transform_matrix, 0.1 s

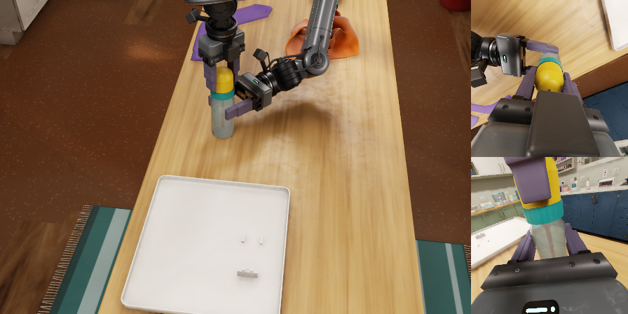R 403 15 85, 70 71 0, 71 -70 0, 56. L 400 12 162, 0 0 -100, 71 71 0, 52. Camera 235 1058 947, 9 -71 -70, -99 -13 0
right matrix: 0.003 0.710 0.704 0.403 -0.002 -0.704 0.710 0.015 1.000 -0.004 -0.001 0.085; gripper: 0.056
left matrix: -0.707 0.708 0.000 0.400 0.708 0.707 0.000 0.012 0.000 0.000 -1.000 0.162; gripper: 0.052

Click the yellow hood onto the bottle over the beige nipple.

right matrix: -0.002 0.712 0.703 0.402 -0.002 -0.703 0.712 0.015 1.000 0.000 0.003 0.085; gripper: 0.051
left matrix: -0.706 0.708 0.000 0.399 0.708 0.706 0.000 0.012 0.000 0.000 -1.000 0.148; gripper: 0.043
